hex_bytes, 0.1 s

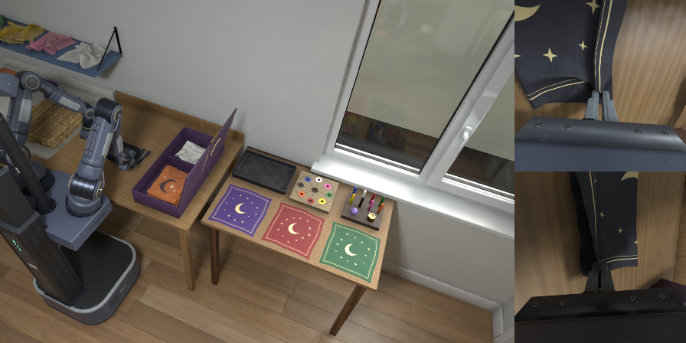R -562 1518 1399, 10 80 59, 30 -59 75, 2. L -811 1517 1502, -8 98 -19, -37 -21 -91, 6. Base. Camera 1564, 5 74 67, 100 -7 0

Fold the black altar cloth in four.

8008167F5800800800D697F2817806800800800C89800800800
